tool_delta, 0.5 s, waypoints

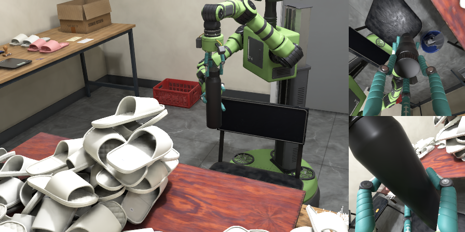R 140 628 1434, 11 0 -99, -99 1 -11, 87. L 125 509 1451, 0 100 0, -73 0 -68, 52. Camera 826, -2 43 90, 100 6 0

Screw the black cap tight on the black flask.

R502500499500498499485 L500500500499500643484
